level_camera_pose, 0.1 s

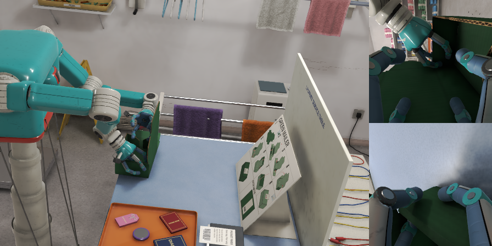R -79 1043 1469, 70 71 -13, -37 51 78, 29, tips 0 -21 123, 21 0 123, 0 21 123, -21 0 123. L -98 983 1645, -13 17 -98, -68 70 21, 79, tips 0 46 124, 46 0 123, 0 -45 123, -45 0 124. Base. Camera 1087, 4 49 87, 100 -9 0
R480761617570571487463551578029t500500500i500500500m500500500r500500500 L475746661487517402432570521079t500500500i500500500m500500500r500500500 B500500500

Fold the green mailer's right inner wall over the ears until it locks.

R481761617569571487463551578029t500501500 L475749662487516402430568520082t500503500i500500501m500500501r487500498
